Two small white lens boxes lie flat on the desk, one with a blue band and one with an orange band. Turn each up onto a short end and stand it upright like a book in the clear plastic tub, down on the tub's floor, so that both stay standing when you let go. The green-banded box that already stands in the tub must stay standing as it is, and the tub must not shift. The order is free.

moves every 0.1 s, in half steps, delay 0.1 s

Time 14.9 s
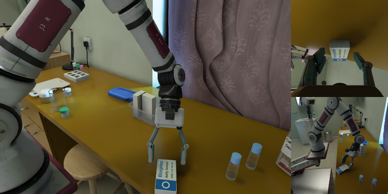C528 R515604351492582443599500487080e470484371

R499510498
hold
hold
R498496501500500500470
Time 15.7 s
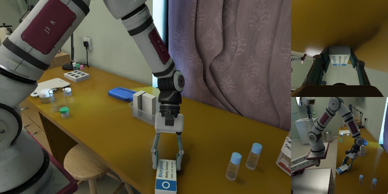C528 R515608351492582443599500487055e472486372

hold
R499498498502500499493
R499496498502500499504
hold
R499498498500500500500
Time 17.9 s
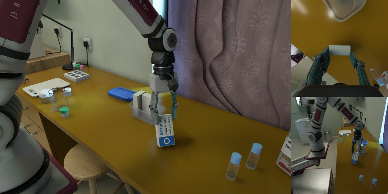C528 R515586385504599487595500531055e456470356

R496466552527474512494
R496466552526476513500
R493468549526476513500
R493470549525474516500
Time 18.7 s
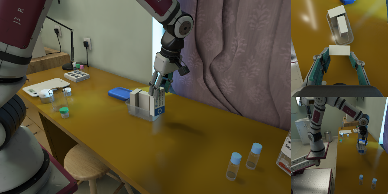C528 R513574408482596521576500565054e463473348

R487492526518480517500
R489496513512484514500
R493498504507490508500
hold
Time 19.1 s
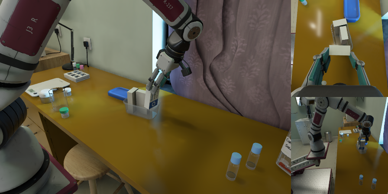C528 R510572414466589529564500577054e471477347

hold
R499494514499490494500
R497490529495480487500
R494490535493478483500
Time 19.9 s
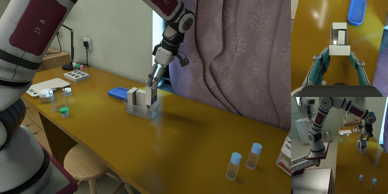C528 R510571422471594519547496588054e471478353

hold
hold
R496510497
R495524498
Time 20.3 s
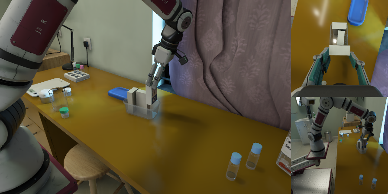C528 R509571423472594518545496589054e470478354

R495536498501500502500
R495540498
R496536500
R494528501
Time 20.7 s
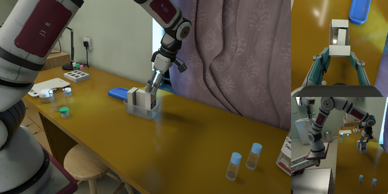C528 R509579423471594518545496589054e473481355

R494518501
R494508501
hold
hold
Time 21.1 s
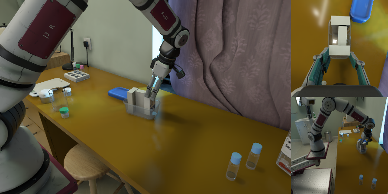C528 R508584424472594518545496589054e475482356

hold
R500504500
R500512500
R499514498
R499508498
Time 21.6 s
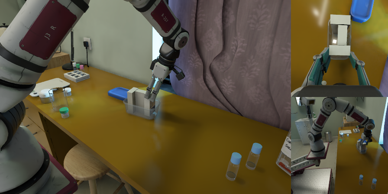C528 R508586424472594518545496589054e476483356

R499504498
R499502498
hold
hold
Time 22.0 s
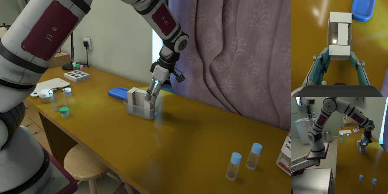C528 R508587424472594518545496589054e476484357

R499496498
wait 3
R498496501500500500540
R498496501500500500540
R499496498500500500540
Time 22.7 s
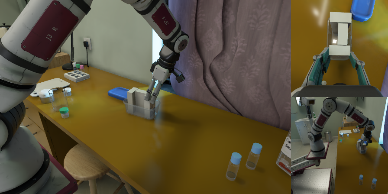C528 R508587424472594518545496589060e476484357

R499496498500500500539
hold
hold
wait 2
R481518508498502501500
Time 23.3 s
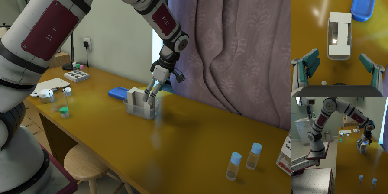C528 R508587424472594518545496589108e476484357

R467538515496504502500
R467546518496504502500
R473542513496502502500
R481534508498502501500
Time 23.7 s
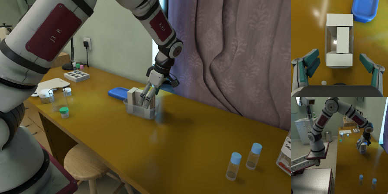C528 R504593426471594517547498588108e478486360

R489522504
R494510501
hold
hold
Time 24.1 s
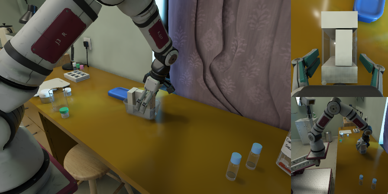C528 R500601428470594516548500588108e479488362

R499496498500500500478
hold
hold
hold
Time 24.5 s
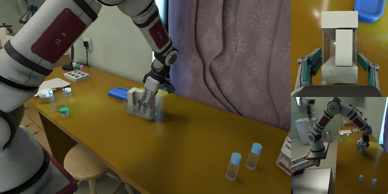C528 R500601428470594516548500588090e479488362

hold
hold
R500496500500500500495
hold
hold
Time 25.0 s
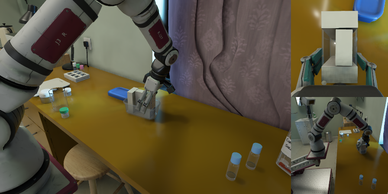C528 R500601428470594516548500588089e479488362

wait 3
R501496493500502500500
R504496486500506500500
R509496479500510500500
R511496474500512500500
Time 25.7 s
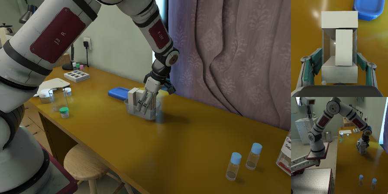C528 R501601426471594517551500586089e479488362

R514496467500514500500
R515496465500516500500
R516496466500516500500
R513496470500514500500
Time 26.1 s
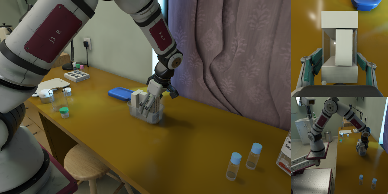C528 R505601420473594521560500580089e479486357

R510496476500512500500
R507496483500508500500
R502496492
hold
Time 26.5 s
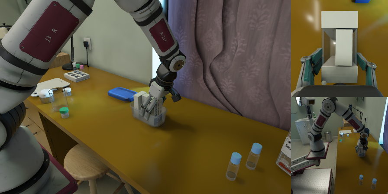C528 R507601415474594522566500575089e478485354

R499496498
hold
R499496498500500500518
hold
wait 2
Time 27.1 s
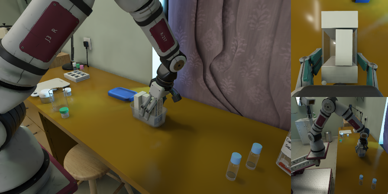C528 R507601415474594522566500575092e478485354

R499494498
R503478494
R509458491
R516430484
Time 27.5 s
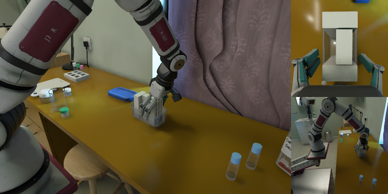C528 R507599415474594522566500575108e478484353

R521410480
R523400479
R519406481
R515420485
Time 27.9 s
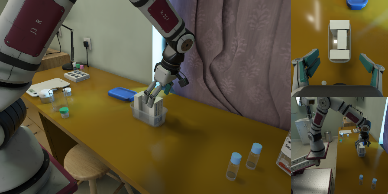C528 R512582411475594522566500575108e471478349

R510440490
R504466495
hold
hold
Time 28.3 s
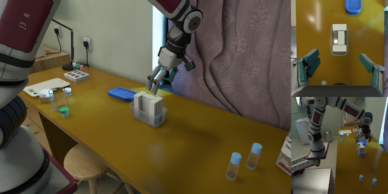C528 R514569409475594522566500575108e467474346

hold
hold
hold
hold
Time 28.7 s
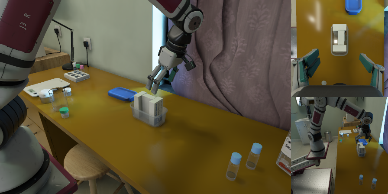C528 R514569409474594522566500575108e467475346

R499496498
hold
hold
hold
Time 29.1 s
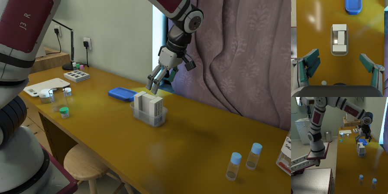C528 R514569409474594522566500575108e467475346

done
